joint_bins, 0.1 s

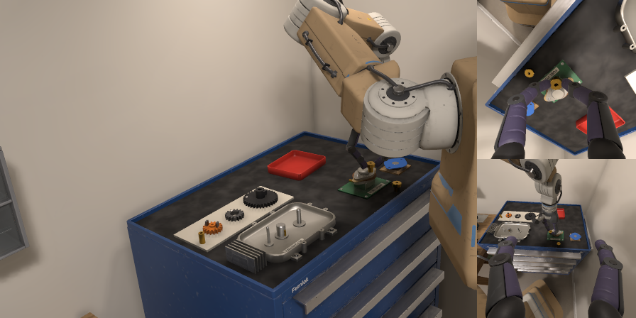R joints 156 9 -106 137 -34 -20 -90, 314 57 325, 57 65 -50, 76 -66 0, 126, tips 0 -74 146, 0 74 147. L joints 118 22 -126 91 -64 25 73, 436 242 85, 0 0 -100, -12 99 0, 15, tips 0 16 146, 0 -16 146. Torso joints 588. Base. Camera -777 462 634, 92 6 -39, 3 -99 -10

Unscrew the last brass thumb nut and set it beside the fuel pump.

128 128 128 128 128 128 128 255 128 128 128 128 128 128 126 128 131 130 126 126 89 1 128 128 128 128 128 128 128 128 128 128
